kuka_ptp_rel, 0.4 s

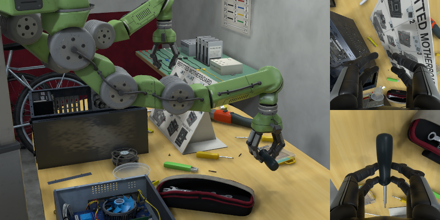R joints 17 42 22 35 138 122 -36, 646 -367 107, 0 0 -100, -92 38 0, 20, tips 18 -18 146, 18 19 145, -18 19 145, -18 -19 146. L joints 2 44 54 16 118 150 -104, 657 212 292, 0 0 -100, 76 -65 0, 30, tips 18 23 147, 18 -23 146, -18 -23 147, -18 23 147. Torso joints 680. Base. Camera -385 -1315 759, 53 78 -34, 82 -57 -2

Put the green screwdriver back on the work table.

R: PTP_REL {A1 -0.05, A2 0.09, A3 -0.09, A4 -0.11, A5 0.10, A6 -0.17, A7 0.15}
R: GRIP(5.5)
L: PTP_REL {A1 -0.04, A2 -0.03, A3 -0.11, A4 0.14, A5 -0.02, A6 0.02, A7 0.02}
L: GRIP(30.6)
SET_torso({t1 -7.5})
